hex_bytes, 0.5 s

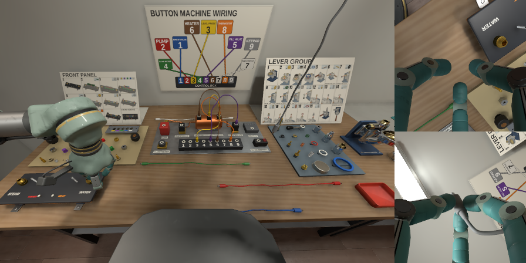R 301 -153 363, 42 36 83, -82 54 18, 10, tips 0 -15 144, 10 6 145, -10 7 145. L -308 398 222, -29 96 0, -96 -29 0, 25, tips 0 20 147, 17 -10 147, -18 -10 147. Base. Head 0 42. Camera 547, 0 68 74, 100 0 0

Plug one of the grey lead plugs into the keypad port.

8027FA7F7800800800FFA800800800800800800800800800800800800800800800D45800800800800800800800800800800800800800800
